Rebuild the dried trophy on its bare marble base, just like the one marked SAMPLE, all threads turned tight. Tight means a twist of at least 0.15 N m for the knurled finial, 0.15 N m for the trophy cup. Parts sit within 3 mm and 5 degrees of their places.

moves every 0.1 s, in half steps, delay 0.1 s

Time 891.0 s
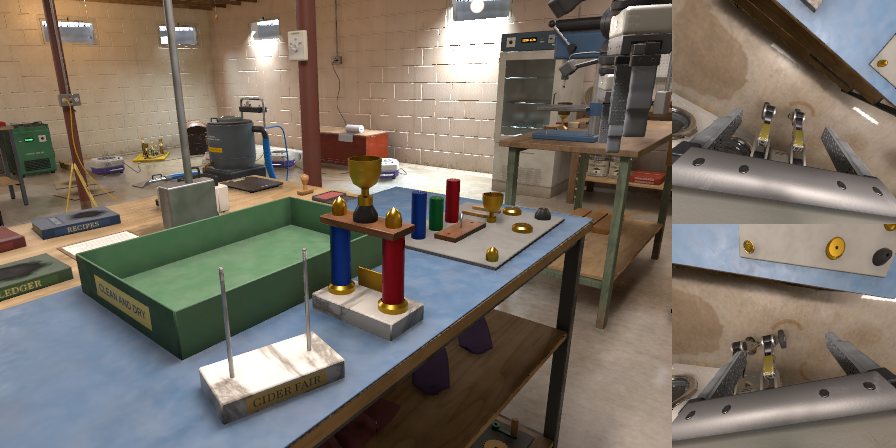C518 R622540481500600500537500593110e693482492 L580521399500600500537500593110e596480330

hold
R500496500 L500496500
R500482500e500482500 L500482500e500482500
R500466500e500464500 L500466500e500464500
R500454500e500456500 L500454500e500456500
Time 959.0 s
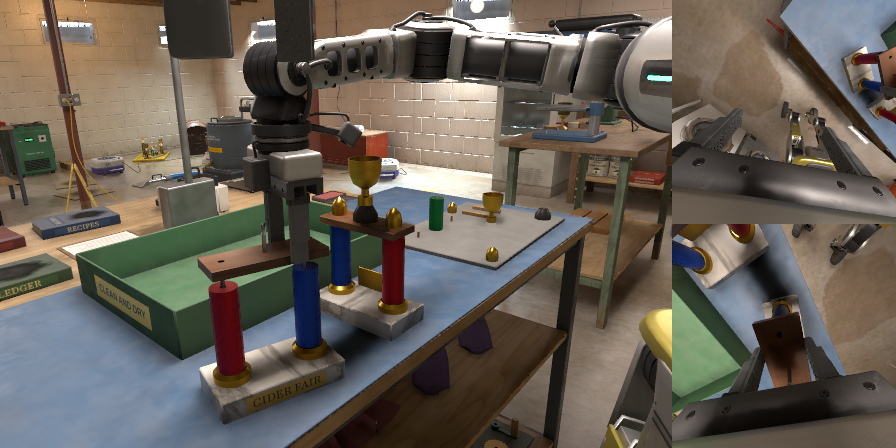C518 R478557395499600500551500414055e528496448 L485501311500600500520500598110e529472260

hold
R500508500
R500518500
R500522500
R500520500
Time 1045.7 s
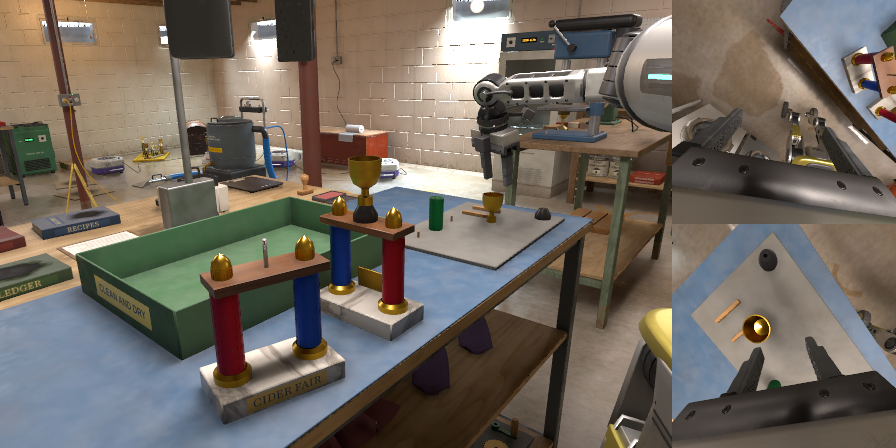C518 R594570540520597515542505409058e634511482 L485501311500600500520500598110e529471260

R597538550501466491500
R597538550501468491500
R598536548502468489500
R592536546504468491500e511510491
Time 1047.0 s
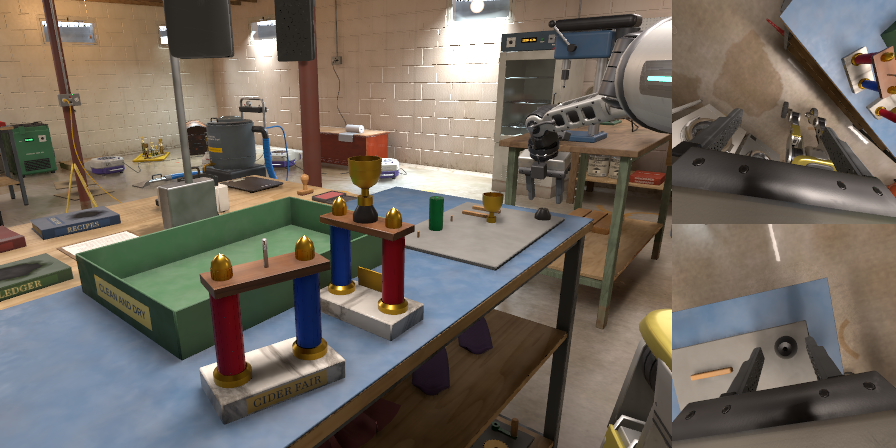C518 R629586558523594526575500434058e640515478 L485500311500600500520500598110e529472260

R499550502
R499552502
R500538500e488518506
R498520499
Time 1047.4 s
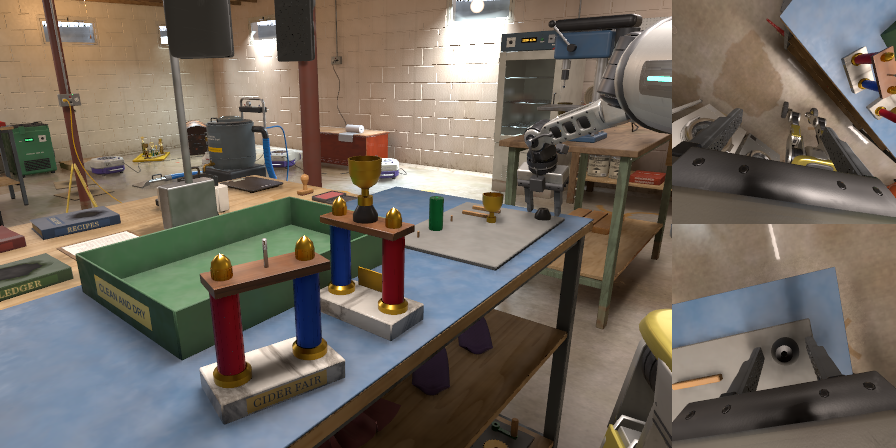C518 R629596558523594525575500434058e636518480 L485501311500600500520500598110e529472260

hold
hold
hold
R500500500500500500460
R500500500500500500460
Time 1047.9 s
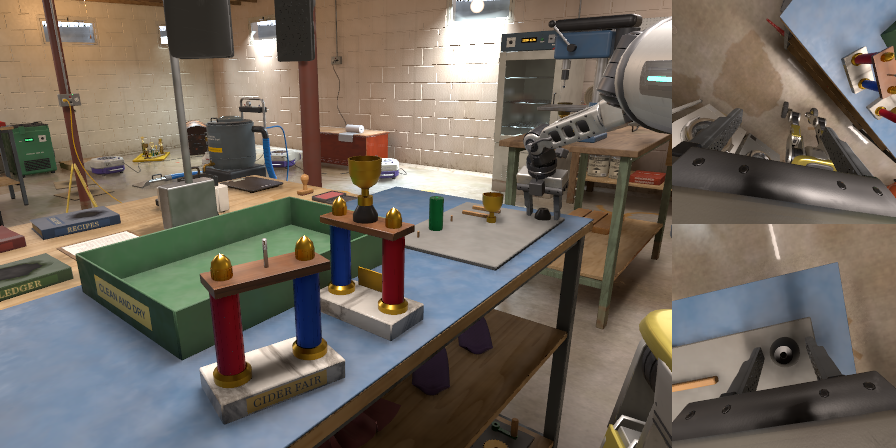C518 R629597558522594525575500434058e636519480 L485500311500600500520500598110e529472260

R500500500500500500460
R500500500500500500490
R498484499500500500490
R497456498500500500490
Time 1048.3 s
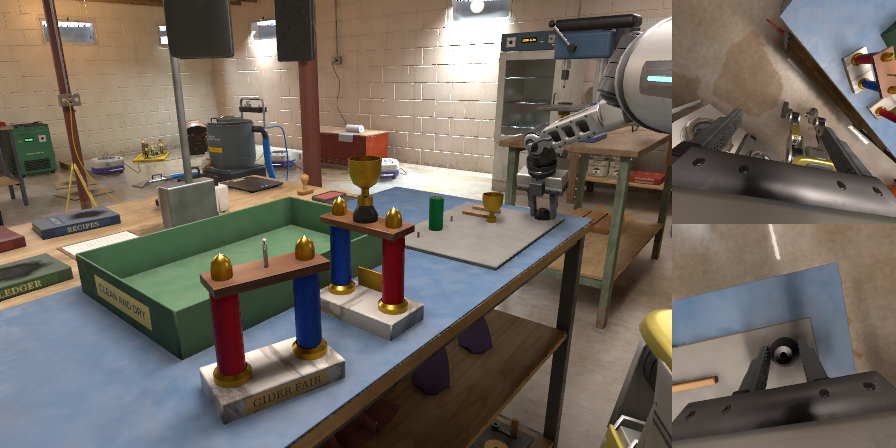C518 R628596558522594525575500434039e637518479 L485500311500600500520500598110e529472260

R484434491
R458422480500498500500e522480486
R434428469
R415446461500496500500
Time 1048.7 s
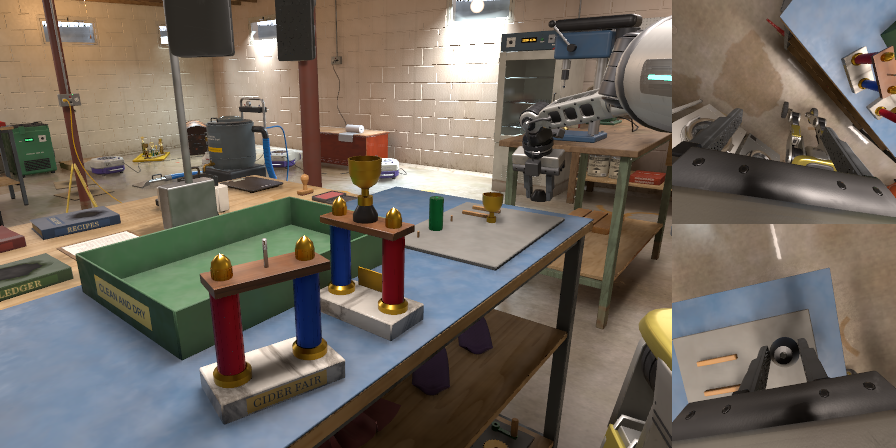C518 R620580554522594526575501434039e641513477 L485500311500600500520500598110e529471260

R407460455
R403464455498496499500e485494511
R403464455498496499500e481500514
R403464455499496502500
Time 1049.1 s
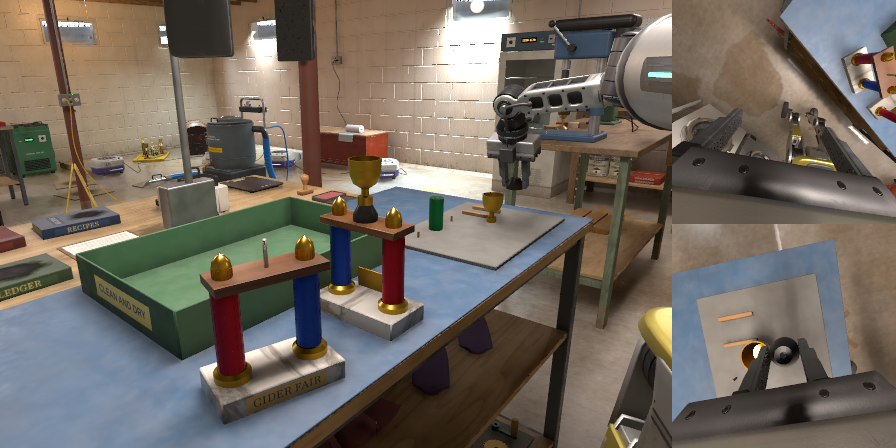C518 R599571544522594527578500437039e638511479 L485501311500600500520500598110e529471260

R405464454499496502500
R403462455500494500500
R403464455
R405464454500496500500e447496527
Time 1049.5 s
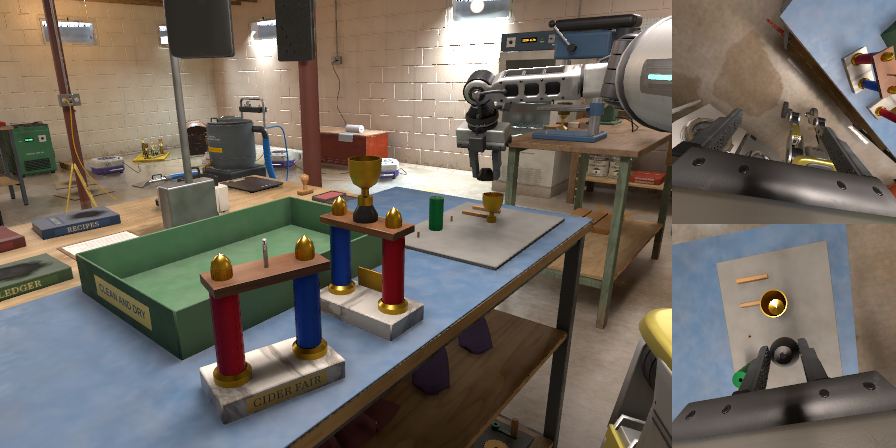C518 R578563533521594528580500440039e630509485 L485500311500600500520500598110e529471260

R406462453499494502500e443498526
R407460448e440494524
R410462443500496500500
R413462440500494500500
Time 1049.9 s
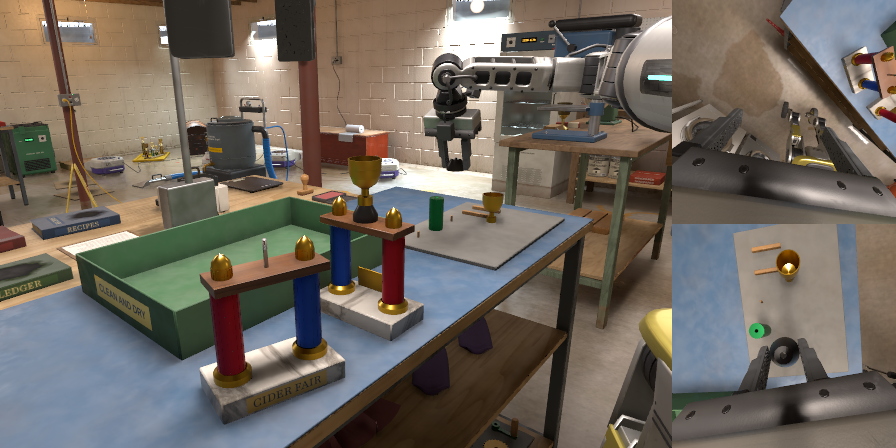C518 R557554522519594528582500442039e617507490 L485500311500600500520500598110e529471260

R417462438
R420460433498496499500
R423460428500494500500
R427460426500494500500
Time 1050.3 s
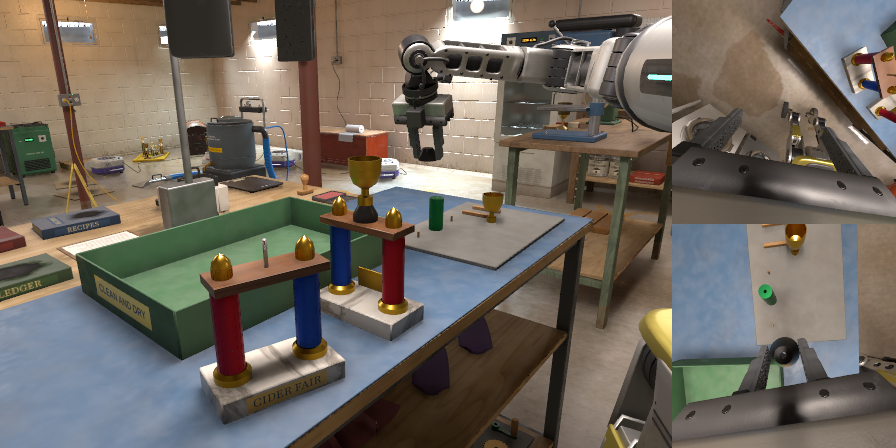C518 R541547509519594528584500445039e605505492 L485500311500600500520500598110e529471260

R431460421
R435462419500496500500
R436462417500494500500e423466488
R437460415e425454482
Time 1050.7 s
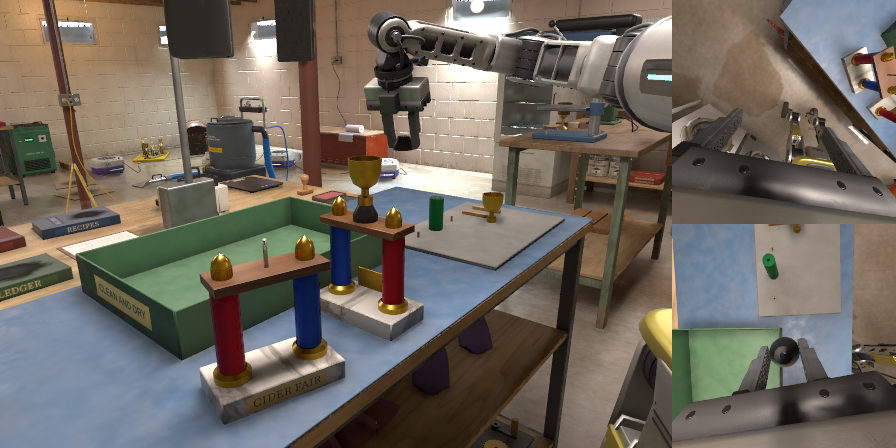C518 R525537489518594530586500449039e583499492 L485501311500600500520500598110e529472260

R439458416499496502500e421454474
R439462416499494502500e422456468
R438466414498494499500e425442458
R438468411498496499500e429432448
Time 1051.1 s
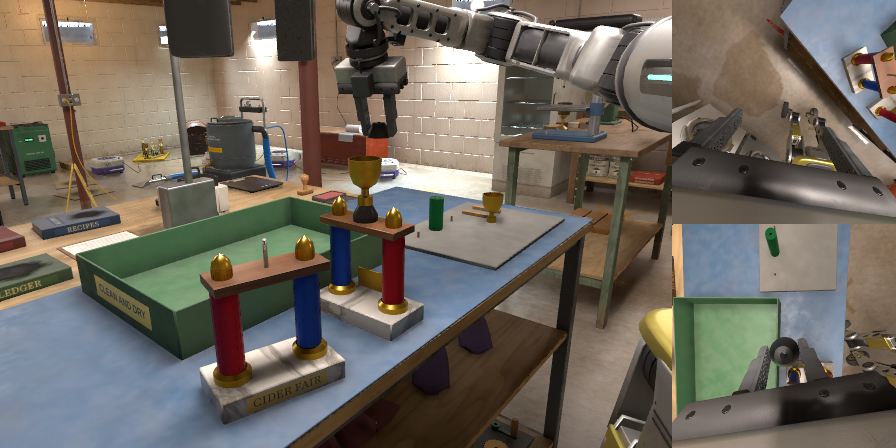C518 R511529470517594530588500452039e566487484 L485500311500600500520500598110e529471260

R440474408499496502500e433432439
R441482406499494502500e438436431
R444490405500494500500e440442422
R445498404500496500500e437464422
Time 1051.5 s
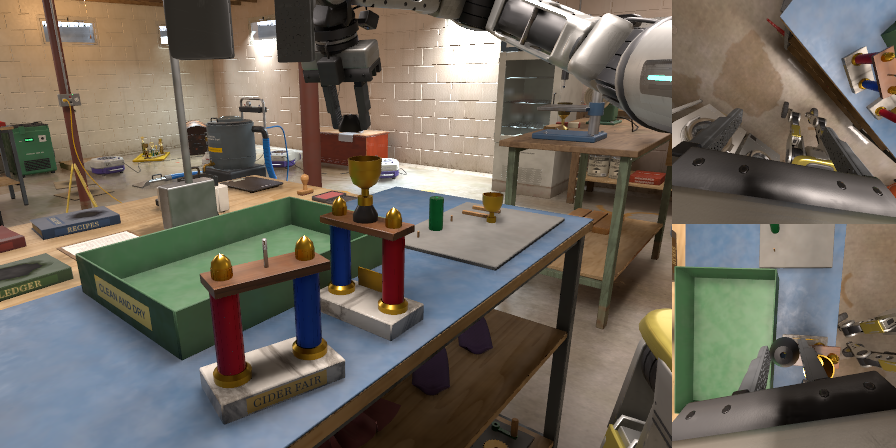C518 R499524452516594530589500455039e555476473 L485501311500600500520500598110e529472260

R446508402501496503500e437486425
R449516402499494502500
R453524402500494500500
R456530402500496500500
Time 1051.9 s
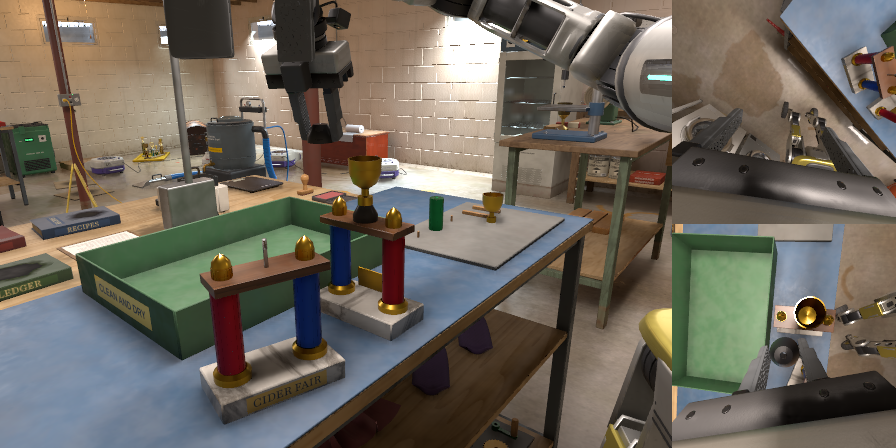C518 R488526430515594531591500458039e541472456 L485501311500600500520500598110e529472260

R457534400499496502500
R459536401499494502500
R459538404
R459538404500496500500
